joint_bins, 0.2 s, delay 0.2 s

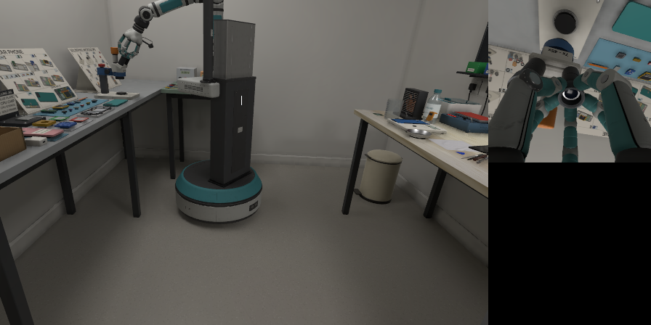R joints -53 -7 120 -14 37 -25, 394 388 1013, 41 31 -85, -2 94 34, 27, tips 0 -20 145, 21 -7 145, 13 19 145, -11 18 146, -18 -6 145. Torso joints 534. Base. Camera -1195 1409 1097, 53 -76 -38, -80 -59 5

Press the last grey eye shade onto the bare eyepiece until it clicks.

129 129 128 128 127 127 41 128 113 136 147 121 141 140 146 141 116 146 143 109 122 141 128 128 128 128
